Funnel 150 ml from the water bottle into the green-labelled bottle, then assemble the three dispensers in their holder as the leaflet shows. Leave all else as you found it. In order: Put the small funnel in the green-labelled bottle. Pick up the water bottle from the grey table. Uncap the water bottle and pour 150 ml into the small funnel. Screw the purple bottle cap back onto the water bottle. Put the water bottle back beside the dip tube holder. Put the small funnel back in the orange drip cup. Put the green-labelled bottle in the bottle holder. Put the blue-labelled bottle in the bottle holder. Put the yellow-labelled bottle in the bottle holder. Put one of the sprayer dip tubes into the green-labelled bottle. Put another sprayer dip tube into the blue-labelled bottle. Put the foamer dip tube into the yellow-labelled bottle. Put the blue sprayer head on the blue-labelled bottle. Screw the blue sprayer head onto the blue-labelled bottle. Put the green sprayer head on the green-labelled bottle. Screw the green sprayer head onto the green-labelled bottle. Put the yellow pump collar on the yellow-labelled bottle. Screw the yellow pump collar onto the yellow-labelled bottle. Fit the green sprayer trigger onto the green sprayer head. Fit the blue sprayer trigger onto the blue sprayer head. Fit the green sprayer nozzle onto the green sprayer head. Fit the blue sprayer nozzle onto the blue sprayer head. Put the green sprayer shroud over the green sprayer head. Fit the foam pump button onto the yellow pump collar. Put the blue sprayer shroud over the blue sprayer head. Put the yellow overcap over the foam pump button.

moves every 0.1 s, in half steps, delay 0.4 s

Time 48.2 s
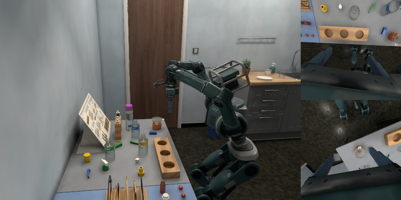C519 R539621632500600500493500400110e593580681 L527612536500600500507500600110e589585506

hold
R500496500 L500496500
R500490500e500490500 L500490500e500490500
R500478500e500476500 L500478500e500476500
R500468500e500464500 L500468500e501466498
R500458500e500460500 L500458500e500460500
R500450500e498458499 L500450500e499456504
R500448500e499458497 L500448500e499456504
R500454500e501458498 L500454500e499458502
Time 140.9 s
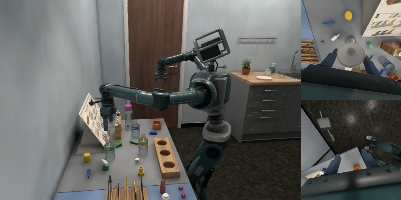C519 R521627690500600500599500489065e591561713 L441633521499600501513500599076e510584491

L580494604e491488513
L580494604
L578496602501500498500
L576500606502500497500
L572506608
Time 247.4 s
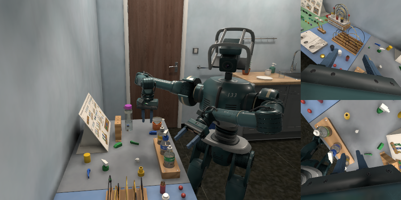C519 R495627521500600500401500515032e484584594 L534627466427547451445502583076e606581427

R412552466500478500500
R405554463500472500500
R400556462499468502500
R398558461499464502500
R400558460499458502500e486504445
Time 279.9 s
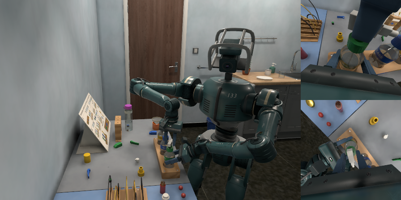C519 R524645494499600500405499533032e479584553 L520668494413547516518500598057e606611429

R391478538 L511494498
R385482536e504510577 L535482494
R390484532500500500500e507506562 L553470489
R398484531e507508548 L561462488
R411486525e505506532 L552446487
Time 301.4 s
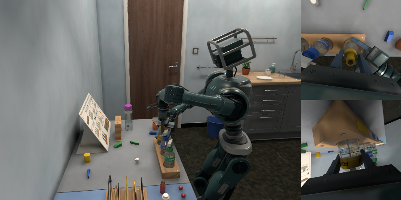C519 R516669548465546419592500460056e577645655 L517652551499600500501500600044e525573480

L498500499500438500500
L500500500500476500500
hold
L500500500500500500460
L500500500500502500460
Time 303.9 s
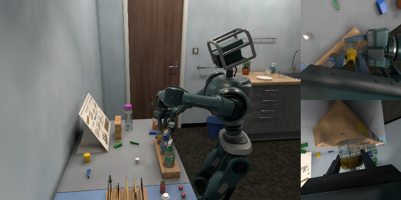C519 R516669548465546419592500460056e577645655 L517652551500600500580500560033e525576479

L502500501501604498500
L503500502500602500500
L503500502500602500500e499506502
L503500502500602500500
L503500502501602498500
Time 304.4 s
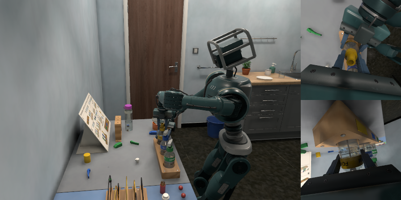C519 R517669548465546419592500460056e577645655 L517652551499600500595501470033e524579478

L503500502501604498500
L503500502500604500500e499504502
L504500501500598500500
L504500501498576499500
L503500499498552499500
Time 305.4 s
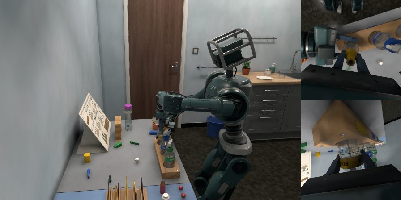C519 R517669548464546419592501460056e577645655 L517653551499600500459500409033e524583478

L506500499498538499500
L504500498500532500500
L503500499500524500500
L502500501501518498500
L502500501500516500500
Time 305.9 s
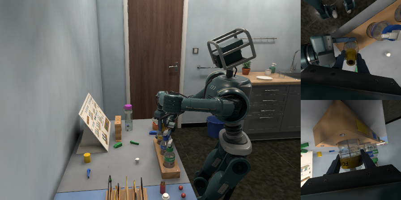C519 R516669548462546420591501458056e578646654 L517653551499600500435500424034e524583478

L503500502500518500500
R500500500500500500500 L500500500500498500500
hold
hold
hold
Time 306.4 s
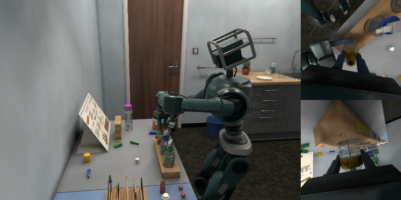C519 R516669548462546420591500458056e578646654 L517653551500600500424500435033e524584477

hold
R500500500500502500520
hold
hold
hold
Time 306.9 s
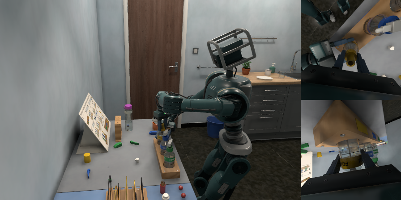C519 R516669548463546419591500459056e578646655 L517653551500600500424500436033e524584477

hold
hold
R499498504
R507490519e516502513
R514480536e531502523
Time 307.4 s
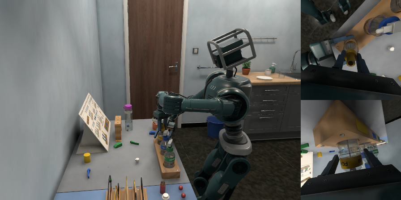C519 R516669548463546420591500458076e578646654 L517653551500600500425500434033e524584477

R520476542e540502527
R521476545e540500527
R521476545e540498527
R518476541e537498524 L500500500500500500517
R511486524
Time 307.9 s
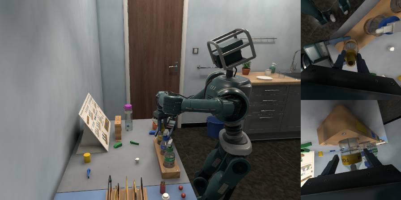C519 R518667552463546420591500458076e581647657 L517653551500600500424500434033e524584477

hold
R500500500
hold
hold
L500494500
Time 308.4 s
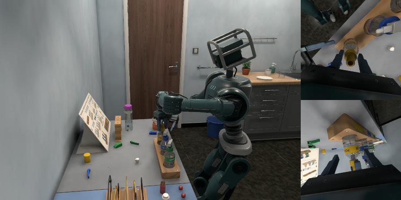C519 R523661562463546420591500458076e590646663 L517653551500600500424500434049e524584477

L500470500
L496444502
L487434513500494500500
L469442525500488500476e499468526
L436476542500478500500
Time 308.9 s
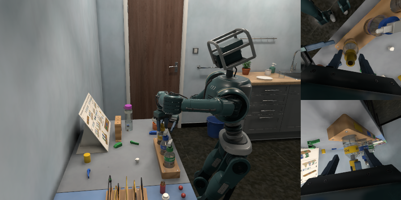C519 R523661562463546420591500458076e590646663 L517652551500600500424500434050e524584477

L406514551500470500500
L395552538498466499500
L397576518500464500500e486544553
L407592498502464501500e490550537
L418600489501464503500e492556533
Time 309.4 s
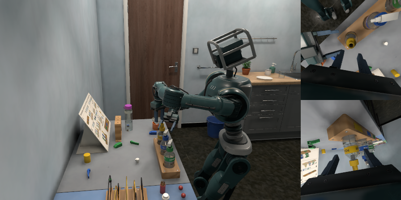C519 R523661562463546420591500458076e590646663 L510639556500600500431500428036e524578482

L435604493499468502500
L452600500499474502500
L473588501501482503500
L488572499
L498542499
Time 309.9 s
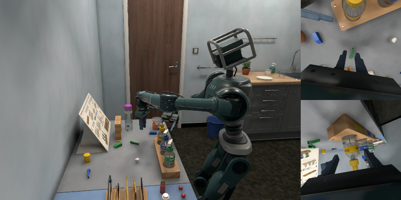C519 R523661562463546420591500458076e590646663 L485658561501600500457501410026e520590496

L500514500
hold
L500500500500498500500
hold
hold
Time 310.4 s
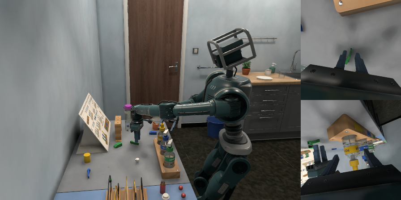C519 R523661562463546420591500458076e590646663 L478678561500600500470500405026e521602502

L499504502500504500500
L497510501499506502492
L497522501
L499532502500502500500
L500532500
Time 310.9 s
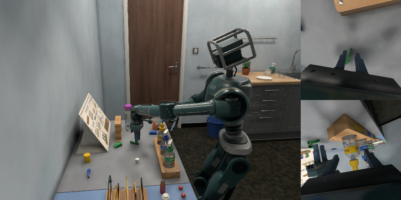C519 R523661562463546420591500458076e590646663 L478678561500600500471500404026e521603502

L500524500
L500512500
hold
L500502500
L500502500500500500482e499496502
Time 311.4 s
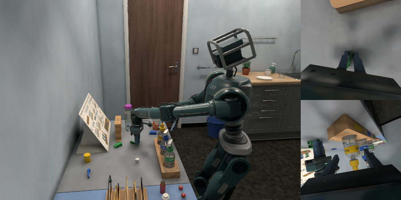C519 R523661562463546420591500458076e590646663 L477684561500600500468500405018e521606504

Le499494502
hold
hold
hold
hold
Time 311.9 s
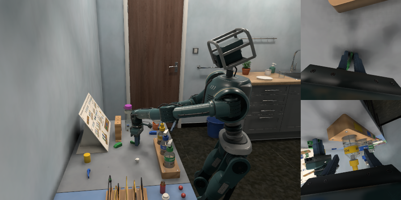C519 R523661562463546420591500458076e590646663 L477686561500600500468500405017e521607505

L500496500
L500488500
L498474499
L498460499
L500464500
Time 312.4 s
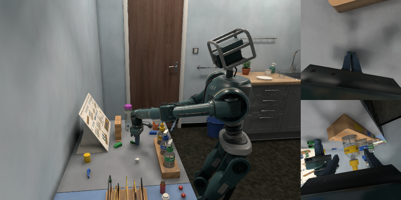C519 R523661562463546420591500458076e590646663 L477686561500600500468500405004e521606505

hold
hold
L500500500
hold
R499484502 L499480502
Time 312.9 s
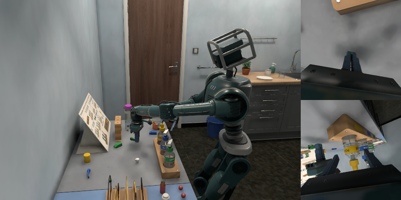C519 R523661562463546420591500458076e590646663 L477679561500600500468500405004e521603503

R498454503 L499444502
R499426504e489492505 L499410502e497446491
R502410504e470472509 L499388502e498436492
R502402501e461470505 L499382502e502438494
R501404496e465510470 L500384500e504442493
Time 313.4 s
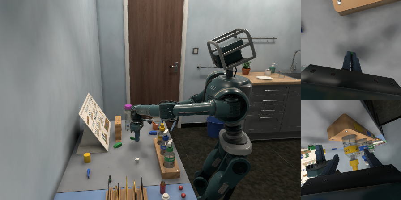C519 R523660562463546420591500458076e590646663 L477677561500600500468500405004e521602503

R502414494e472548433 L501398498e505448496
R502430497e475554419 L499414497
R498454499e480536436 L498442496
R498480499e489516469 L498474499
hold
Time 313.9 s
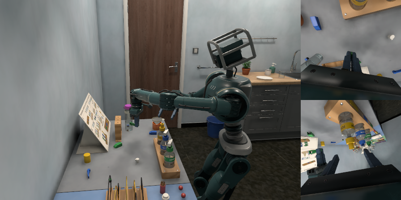C519 R522637563462546420591500458076e583643662 L477649561500600500468500405000e521586500

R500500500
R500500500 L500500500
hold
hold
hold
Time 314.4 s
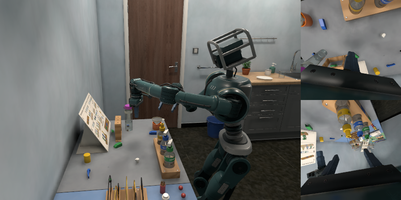C519 R522626562462546420591500458076e579651650 L477636561500600500468500405000e521580500

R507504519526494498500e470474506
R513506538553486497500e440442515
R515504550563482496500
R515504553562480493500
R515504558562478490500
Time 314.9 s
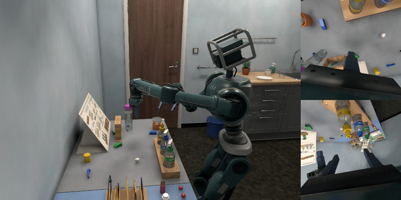C519 R522626562462546420591500458076e579650650 L477636561500600500468500405000e521580500

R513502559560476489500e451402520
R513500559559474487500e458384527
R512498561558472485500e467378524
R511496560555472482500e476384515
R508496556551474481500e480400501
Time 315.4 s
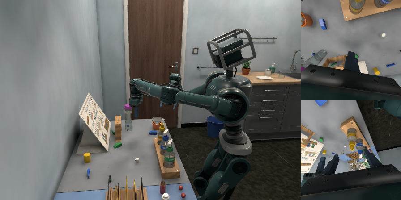C519 R526628575477583449596513477076e563632654 L477636561500600500468500405000e521580500

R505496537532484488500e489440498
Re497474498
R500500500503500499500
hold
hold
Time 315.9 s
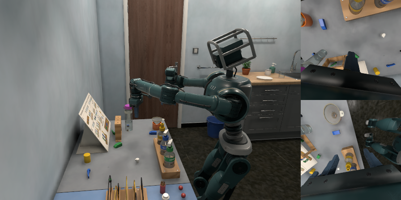C519 R529627591498600495600503506076e555602658 L477636561500600500468500405000e521580500

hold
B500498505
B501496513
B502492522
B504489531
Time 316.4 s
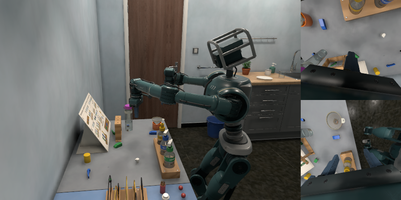C519 R529627593500600500600500509076e554599658 L477636561500600500468500405000e521580500

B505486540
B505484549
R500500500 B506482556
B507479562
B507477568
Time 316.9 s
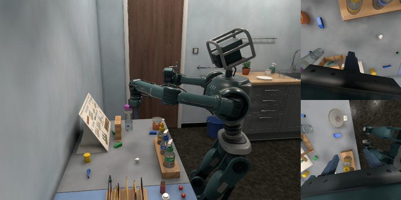C519 R527627590500600500599500515076e547599657 L477636555500600500473500404000e524580497

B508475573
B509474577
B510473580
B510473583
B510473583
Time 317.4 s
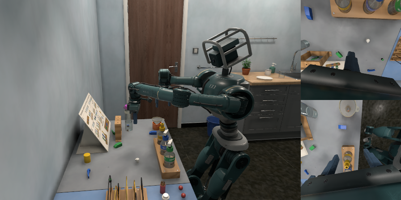C519 R519627581500600500594500535076e525599650 L477636536500600500495500400000e536580489

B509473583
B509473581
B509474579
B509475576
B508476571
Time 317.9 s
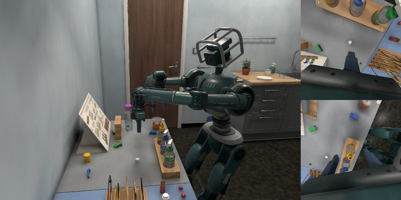C519 R511627564500600500579500562076e496599632 L485636509500600500524500403000e555580482

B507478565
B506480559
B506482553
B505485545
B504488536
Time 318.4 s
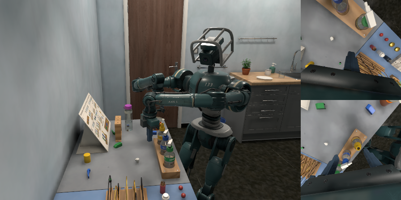C519 R509627547500600500558500582076e475599608 L500636486500600500551500414000e575580481

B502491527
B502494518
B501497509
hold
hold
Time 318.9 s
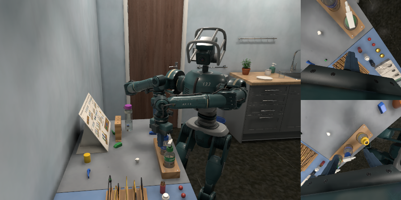C519 R510627536500600500542500591076e466599590 L512636475500600500566500425000e587580483

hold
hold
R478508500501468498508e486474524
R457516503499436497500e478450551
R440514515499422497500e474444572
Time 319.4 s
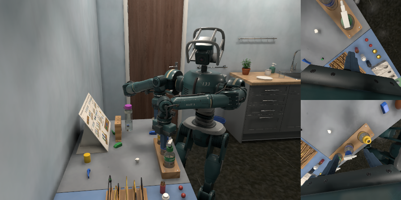C519 R511627534500600500539500592076e465599586 L515636473500600500569500427000e589580483

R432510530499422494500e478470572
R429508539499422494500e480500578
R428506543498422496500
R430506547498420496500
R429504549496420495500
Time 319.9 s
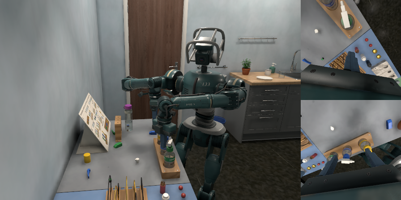C519 R503629535501600500502499600084e461591595 L514636473500600500569500427000e589580483

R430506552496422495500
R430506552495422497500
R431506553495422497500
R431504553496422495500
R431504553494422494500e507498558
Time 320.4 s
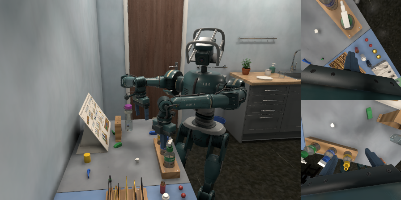C519 R484631547507600502436503576084e457593615 L515636473500600500569500427000e589580483

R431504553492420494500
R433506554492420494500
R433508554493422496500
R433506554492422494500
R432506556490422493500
